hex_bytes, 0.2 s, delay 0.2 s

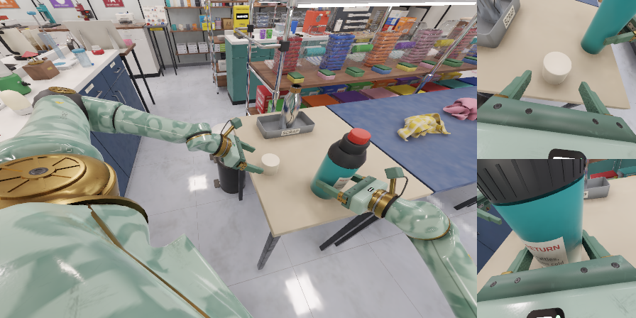R 289 401 304, -47 32 82, 87 -1 50, 85. L 57 399 382, 80 58 15, 19 0 -98, 93. Base. Camera 466, 0 72 69, 100 0 0

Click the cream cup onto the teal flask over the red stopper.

80080080080080080052380580594D800800800283800800800
